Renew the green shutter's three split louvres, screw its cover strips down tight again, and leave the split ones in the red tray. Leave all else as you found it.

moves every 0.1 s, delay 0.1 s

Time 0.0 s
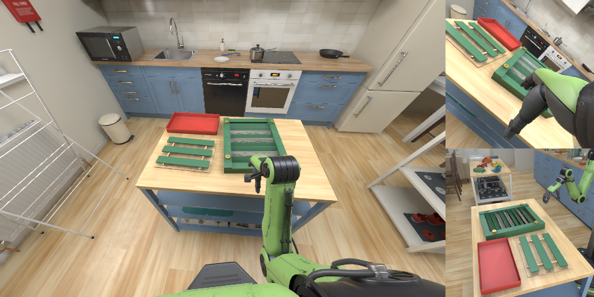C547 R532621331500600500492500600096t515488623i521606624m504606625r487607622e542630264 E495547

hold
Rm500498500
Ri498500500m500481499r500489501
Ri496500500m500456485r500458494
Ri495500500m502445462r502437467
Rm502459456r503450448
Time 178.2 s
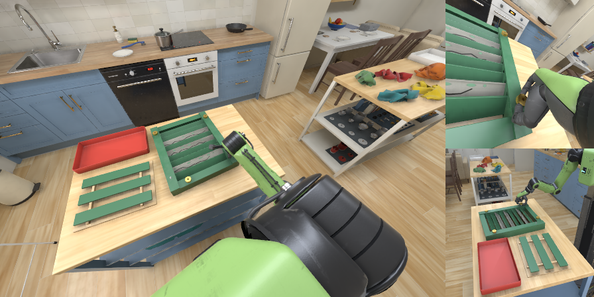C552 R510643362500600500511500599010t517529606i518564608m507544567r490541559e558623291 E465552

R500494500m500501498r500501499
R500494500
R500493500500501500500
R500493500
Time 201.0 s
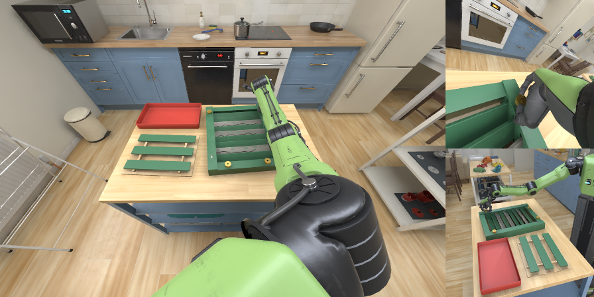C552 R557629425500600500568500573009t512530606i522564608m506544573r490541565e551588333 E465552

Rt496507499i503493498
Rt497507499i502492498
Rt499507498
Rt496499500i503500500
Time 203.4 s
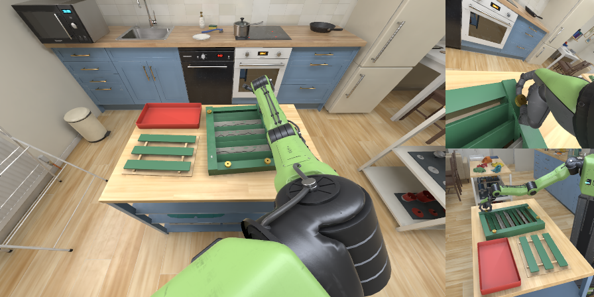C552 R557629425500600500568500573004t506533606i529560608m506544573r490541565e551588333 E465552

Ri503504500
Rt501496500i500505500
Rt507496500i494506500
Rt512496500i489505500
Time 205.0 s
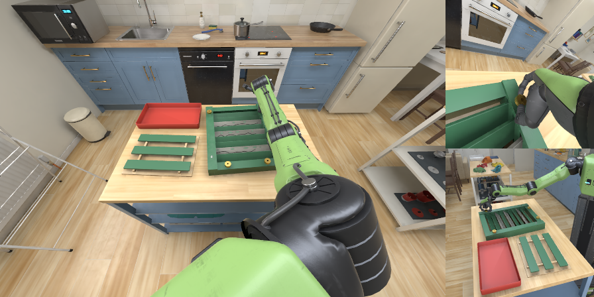C552 R557628425500600500568500573008t510531606i525563608m506544573r490541565e551588334 E465552

Rt497507498i501493498
Rt497502500i503498500
Rt496499500i503501500
Rt496497500i504504500
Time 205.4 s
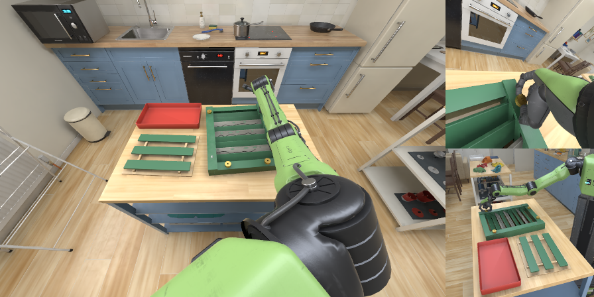C552 R557629425500600500568500573005t505533606i529561608m506544573r490541565e551588333 E465552

Rt499496500i502504500
Rt504496500i496505500
Rt510496500i490505500
Rt513496500i488504500
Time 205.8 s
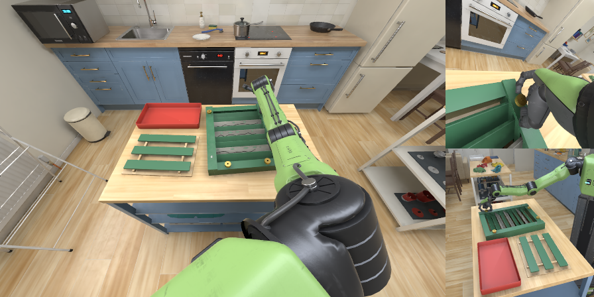C552 R557629425500600500568500573013t508528606i526567608m506544573r490541565e551588333 E465552

Rt510498500i491501500
Rt505502499i496497499
Rt501506499i499493499
Rt500507499i500492498
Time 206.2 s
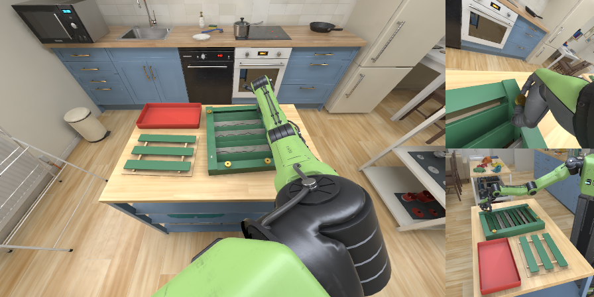C552 R557629425500600500568500573012t517528605i518566608m506544573r490541565e551588333 E465552

Rt499505499i501494498
Rt498505499i502494498
Rt497505498i503494498
Rt496505498i504494498
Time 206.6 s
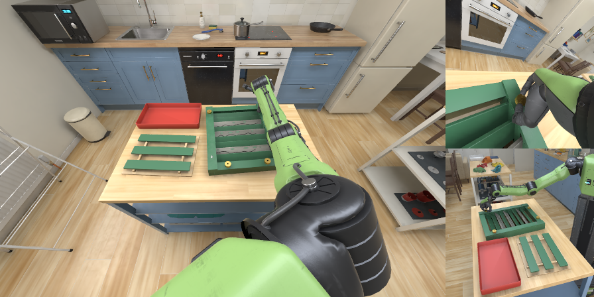C552 R557629425500600500568500573010t515530606i519565608m506544573r490541565e551588333 E465552

Rt496506499i504494498
Rt496507499i504493498
Rt496507499i503493498
Rt497507499i502493498
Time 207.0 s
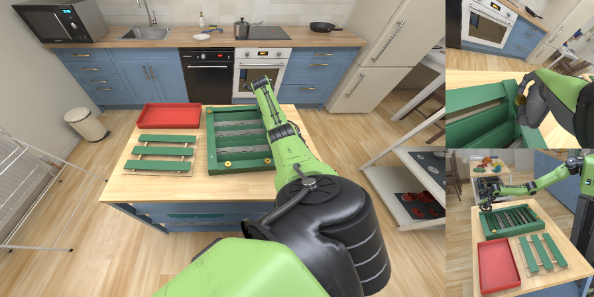C552 R557629425500600500568500573007t509532606i526562608m506544573r490541565e551588334 E465552

hold
Rt497500500i503500500
Rt496497500i504503500
Rt496496500i503504500
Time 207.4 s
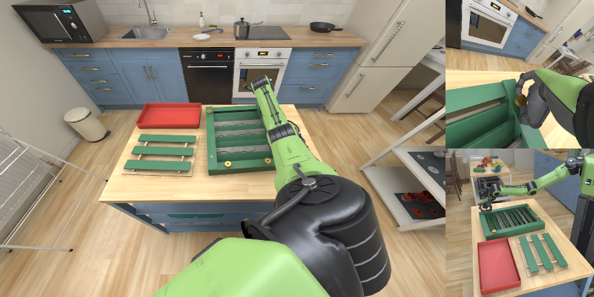C552 R557629425500600500568500573006t505532606i530562608m506544573r490541565e551588333 E465552

Rt502496500i499505500
Rt508496500i492506500
Rt512496500i488505500
Rt511498500i489502500
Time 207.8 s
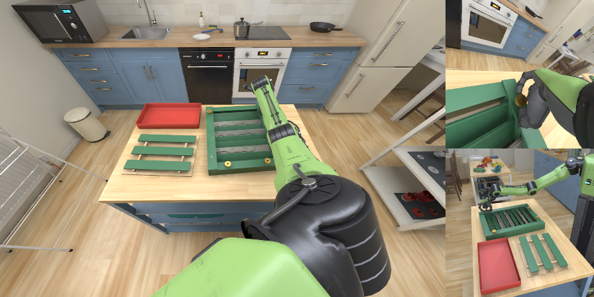C552 R557629425500600500568500573015t511527606i524569608m506544573r490541565e551588333 E465552

Rt507500499i494498499
Rt503504499i498494499
Rt501507499i500492499
Rt499506499i501493499
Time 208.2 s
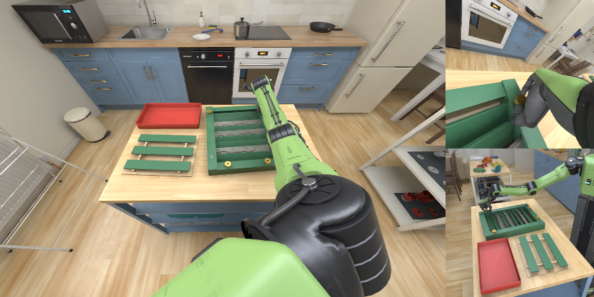C552 R557629425500600500568500573011t517529606i517565608m506544573r490541565e551588333 E465552

hold
Rt498505498i503494498
Rt497505498i504494498
Rt495506499i504494498
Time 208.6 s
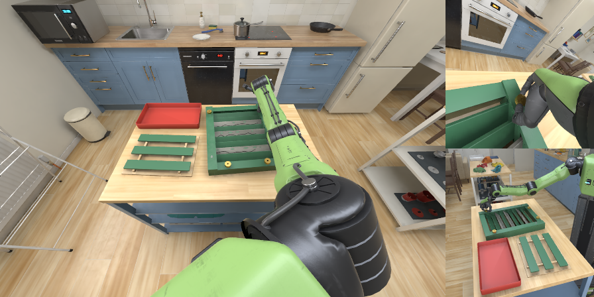C552 R557629425500600500568500573010t515530606i520564608m506544573r490541565e551588334 E465552

Rt495506499i504493498
Rt496507499i504493498
Rt497507498i503493498
Rt498507498
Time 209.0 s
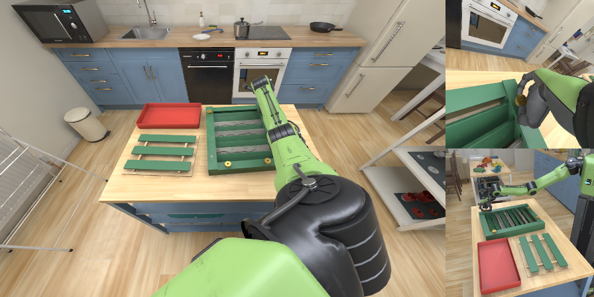C552 R557629425500600500568500573006t508532606i527561608m506544573r490541565e551588334 E465552

Rt497501500i502499500
Rt496498500i503502500
Rt496496500i503504500
Rt500496500i501505500
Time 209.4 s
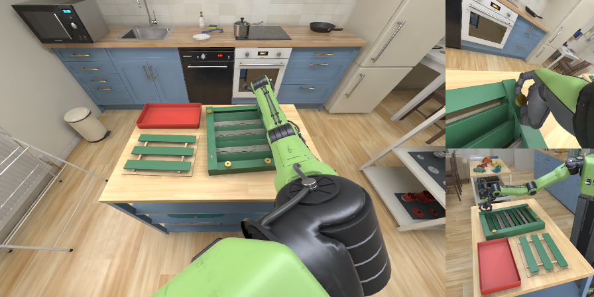C552 R557629425500600500568500573008t503531606i531562608m506544573r490541565e551588333 E465552

Rt506496500i495506500
Rt512496500i490505500
Rt512497500i488504500
Rt508499500i492500500
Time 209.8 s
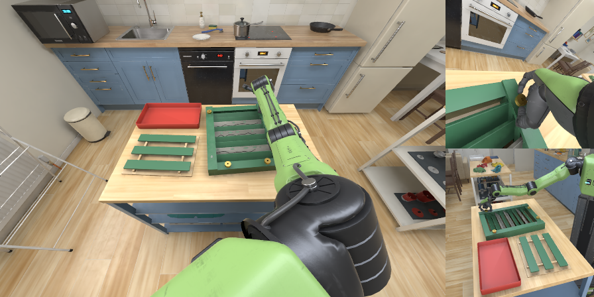C552 R557629425500600500568500573016t514526606i522569608m506544573r490541565e551588333 E465552

Rt504503499i497496499
Rt501506499i499492499
Rt500507499i500492498
Rt499505499i501494498
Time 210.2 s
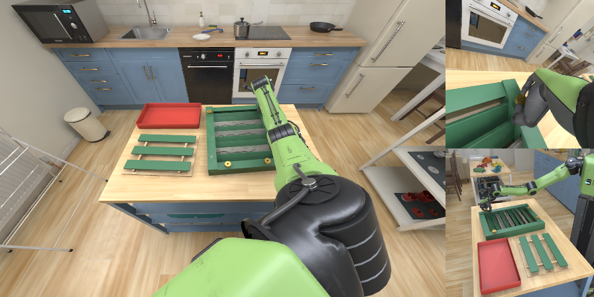C552 R557629425500600500568500573011t517529606i517565608m506544573r490541565e551588333 E465552

Rt498505499
Rt497505498i503494498
Rt496505498i504494498
Rt495506498i505493498
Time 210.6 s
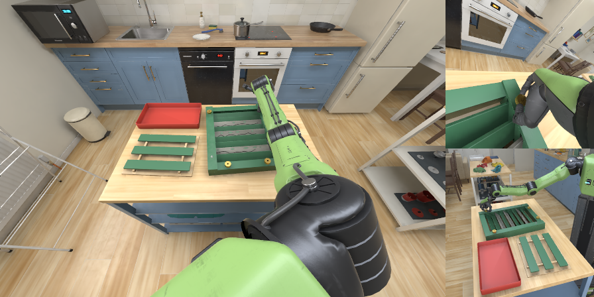C552 R557629425500600500568500573010t514530606i521564608m506544573r490541565e551588333 E465552

Rt495507499i504493498
Rt496507499i503493498
Rt498507499i502493498
Rt499507498
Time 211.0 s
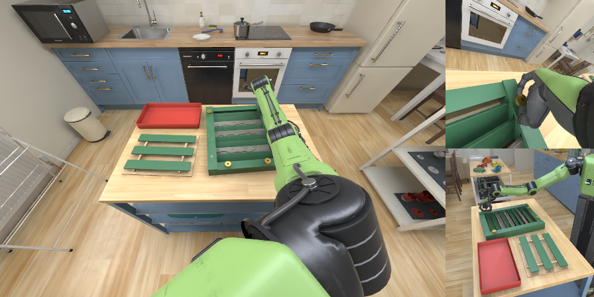C552 R557629425500600500568500573005t507532606i528561608m506544573r490541565e551588333 E465552

Rt497499500i503501500
Rt495496500i503504500
Rt497496500i502505500
Rt503496500i497505500
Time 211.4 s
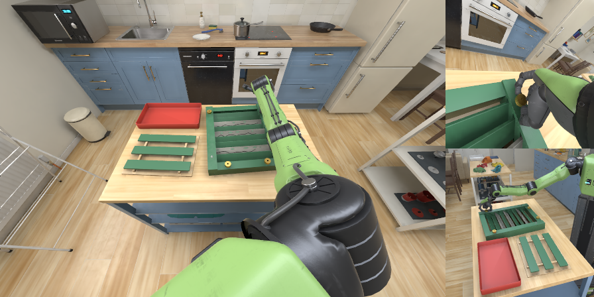C552 R557629425500600500568500573009t503530606i531564608m506544573r490541565e551588333 E465552

Rt510496500i492505500
Rt513496500i488504500
Rt510498500i490502500
Rt506501499i495498499
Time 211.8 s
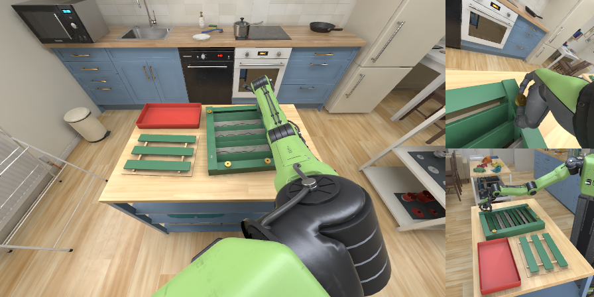C552 R557629425500600500568500573016t516526606i519569608m506544573r490541565e551588333 E465552

Rt502505499i499494499
Rt501507499i501492499
Rt499506499i501493499
Rt498505499
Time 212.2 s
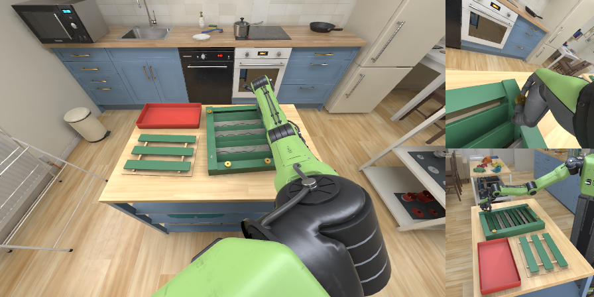C552 R557629425500600500568500573011t517529606i518565608m506544573r490541565e551588334 E465552

Rt497505499i502494498
Rt496505499i503494498
Rt496506499i505494498
Rt496506498i505493498
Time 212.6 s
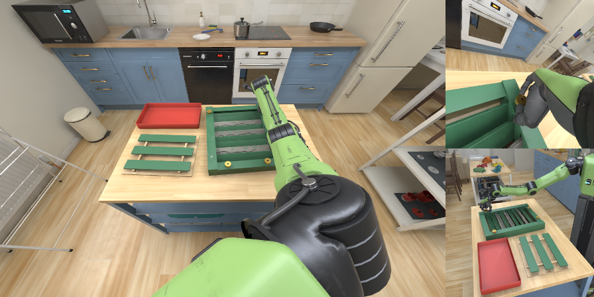C552 R557628425500600500568500573009t513530606i522564608m506544573r490541565e551588334 E465552

Rt496507498
Rt497507498i502493498
Rt498507499
Rt497501500i503499500
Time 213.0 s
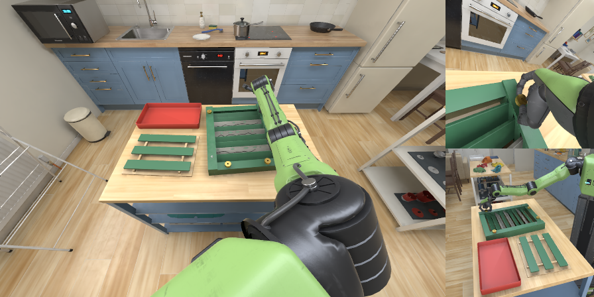C552 R557629425500600500568500573005t507533606i528561608m506544573r490541565e551588334 E465552

Rt496497500i504503500
Rt496496500i503504500
Rt500496500i499505500
Rt507496500i493505500
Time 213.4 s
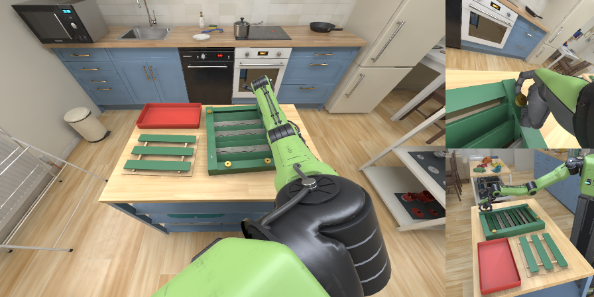C552 R557629425500600500568500573010t503529606i531564608m506544573r490541565e551588333 E465552

Rt512496500i489505500
Rt512497500i489503500
Rt507500499i493500499
Rt503504499i497495499
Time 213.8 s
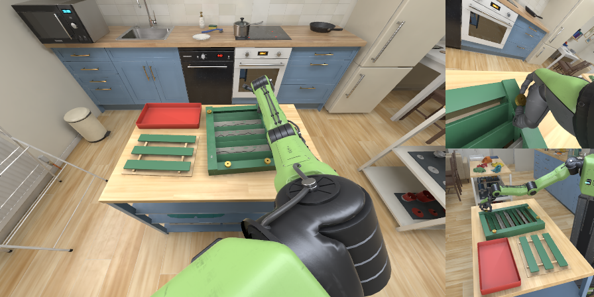C552 R557629425500600500568500573016t516526606i518569608m506544573r490541565e551588333 E465552

Rt501507499i500492499
Rt500506499i501492499
Rt499505499
Rt498505499i502494498
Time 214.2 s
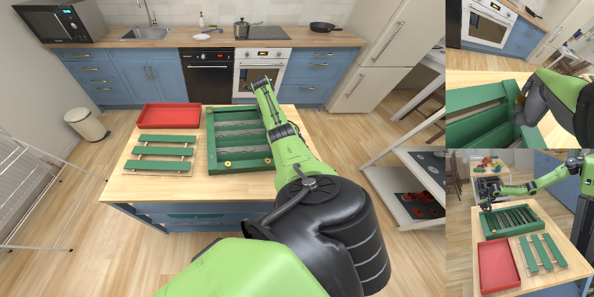C552 R557629425500600500568500573011t517529606i518565608m506544573r490541565e551588334 E465552

Rt497505499i504494498
Rt496506499i504494498
Rt495506498i504494497
Rt496507498i504493498
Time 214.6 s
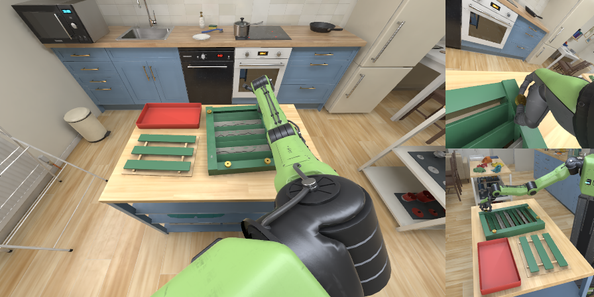C552 R557629425500600500568500573009t512531606i523563608m506544573r490541565e551588334 E465552

Rt497507498i503493498
Rt498507498i502493498
Rt500505499i500495498
Rt499502500i501498499
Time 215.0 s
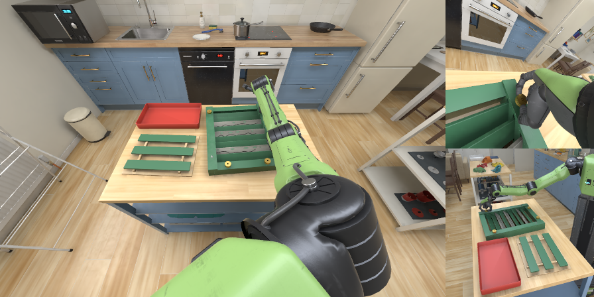C552 R557629425500600500568500573004t506533606i528560608m506544573r490541565e551588334 E465552

Rt497498500i503502500
Rt496496500i503504500
Rt499496500i500505500
Rt506496500i495506500
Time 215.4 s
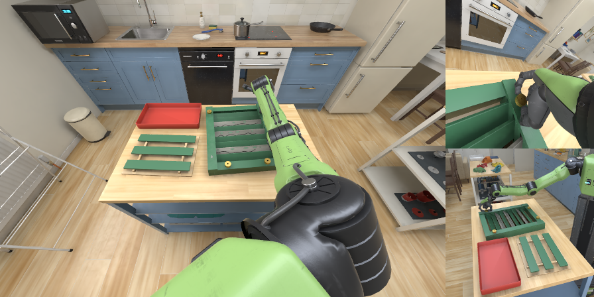C552 R557629425500600500568500573010t503530606i531564608m506544573r490541565e551588333 E465552

Rt511496500i490505500
Rt512497500i488504500
Rt499500500i501500500
Rt501498500i498501500m500500501r500499501
